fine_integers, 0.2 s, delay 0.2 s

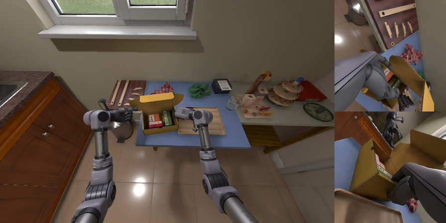R 654 -111 59, 40 25 -88, 33 86 39, 0, tips 11 39 122, 21 55 127, 5 45 63, -12 42 56, -28 40 51. L 661 141 171, 24 -96 -11, -47 -21 86, 34, tips 15 -14 124, 24 -82 125, 5 -43 74, -11 -40 66, -27 -38 60. Base. Head -6 54. Camera 233 -8 718, 58 -6 -81, -11 -99 0
65402,-11056,5920,5885,26868,4784,0,1097,3928,12174,2110,5517,12658,500,4483,6331,-1171,4225,5631,-2760,3950,5140,66116,14144,17111,16934,-2392,5822,3404,1475,-1387,12420,2372,-8237,12510,500,-4343,7402,-1132,-4022,6597,-2704,-3760,5975,0,0,0,-1057,9434

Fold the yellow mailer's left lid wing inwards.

65012,-11048,4899,5891,27015,4726,59,1661,4908,11873,1908,3507,11777,500,4492,6333,-1151,4172,5612,-2723,3902,5202,66180,18035,16942,17840,-6426,3244,3757,1464,-1006,12425,2407,-8252,12512,500,-4357,7387,-1134,-4021,6607,-2705,-3759,5984,-4,8,1,-1065,9434
